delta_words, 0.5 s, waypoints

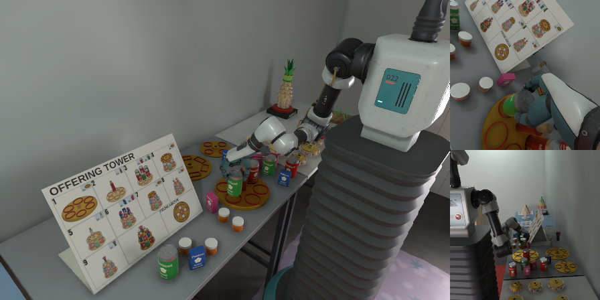R 75 605 849, 1 100 0, -99 1 10, 45, tips 15 15 124, 24 76 125, 6 75 125, -10 43 56, -22 42 51. Base. Camera 721, 3 50 86, 100 -6 0

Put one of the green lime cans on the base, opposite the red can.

R down 10 away 1 tipaway 0 close 14t501521496i499489498m500489497r500500500l500500500 B500500500
